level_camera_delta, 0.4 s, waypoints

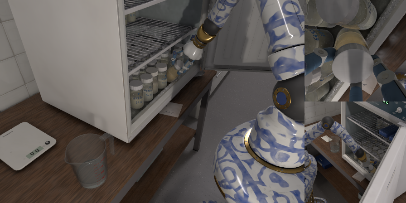R 137 483 941, -41 87 26, 74 49 -46, 42, tips 0 -38 148, 16 22 157, -18 12 156. Camera 576, 1 59 81, 100 -1 0

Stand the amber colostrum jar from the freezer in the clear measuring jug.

R538459467494498488485t500515496i493485498m505495498
